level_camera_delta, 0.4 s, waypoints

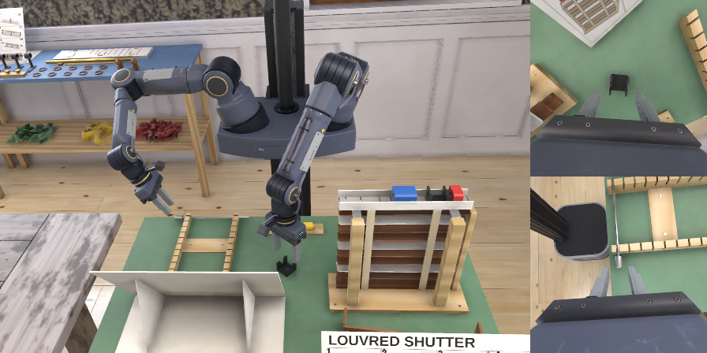R -382 955 1170, 47 88 -3, -6 0 -100, 34. L -4 947 931, 0 100 0, -70 0 72, 62. Base. Camera 1019, -4 59 81, 100 7 0

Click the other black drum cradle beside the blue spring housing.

R500500500 L497549498501501499500 B500500500
